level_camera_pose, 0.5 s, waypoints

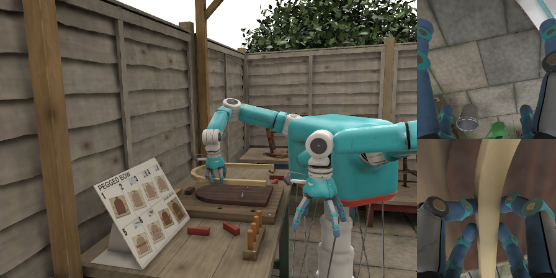R 24 422 1484, 9 96 25, 88 -19 43, 28, tips 0 -20 122, 21 0 122, 0 22 122, -23 0 123. L 286 371 862, 0 100 0, -26 0 96, 126, tips 0 73 123, 73 0 123, 0 -73 123, -73 0 123. Base. Camera 557, -1 15 99, 100 4 0
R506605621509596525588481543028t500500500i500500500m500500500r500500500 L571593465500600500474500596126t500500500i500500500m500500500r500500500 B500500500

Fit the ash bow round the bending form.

R506617607509596525588481544014t500528480i460500468m497460468r542500462
